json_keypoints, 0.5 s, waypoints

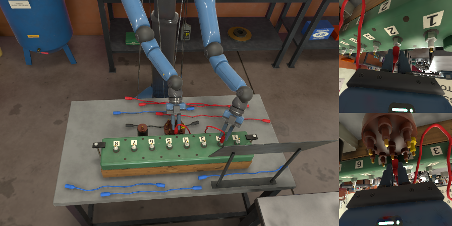R 657 211 956, 65 18 -74, -26 96 0, 17. L 690 448 997, 61 -23 -76, 33 94 -3, 18. Base. Camera 1406 259 2038, -61 -7 -79, -18 98 5
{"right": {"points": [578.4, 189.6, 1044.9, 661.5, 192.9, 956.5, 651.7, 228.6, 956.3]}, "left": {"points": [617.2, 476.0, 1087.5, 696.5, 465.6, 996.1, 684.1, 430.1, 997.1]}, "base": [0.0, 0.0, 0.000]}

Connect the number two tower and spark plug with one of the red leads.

{"right": {"points": [579.7, 188.2, 1020.4, 659.0, 199.2, 930.4, 653.7, 218.4, 930.3]}, "left": {"points": [619.4, 477.1, 1062.0, 693.7, 457.5, 969.3, 687.0, 438.7, 970.0]}, "base": [-0.1, 0.0, 0.000]}
